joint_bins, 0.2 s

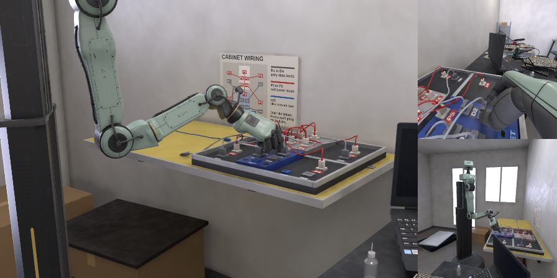R joints -15 -1 114 -23 -69 78, 618 92 88, 44 37 -82, 63 -77 0, 10, tips 20 36 148, 21 75 150, 9 54 76, -13 52 67. Torso joints 731. Base. Camera 161 -1481 531, 15 96 -24, 99 -16 -2

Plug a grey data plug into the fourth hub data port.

128 128 128 128 128 128 0 128 128 128 128 128 128 128 128 128 128 128 128 128 128 128 128
